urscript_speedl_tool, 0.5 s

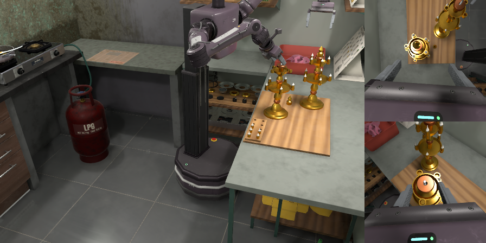R 475 650 1662, 58 74 33, 49 0 -87, 60. L 724 527 1845, -16 93 -32, -90 0 44, 110. Base. Camera 1763, -2 51 86, 100 4 0

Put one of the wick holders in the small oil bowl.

speedl(in_tool([-0.164, -0.005, -0.008, -0.10, 0.31, 0.06]), a=5) # right
rq_move(166) # right
speedl(in_tool([0.002, 0.001, 0.000, 0.00, 0.00, 0.00]), a=5) # left
rq_move(0) # left
set_base([0.000, 0.000, 0.000])
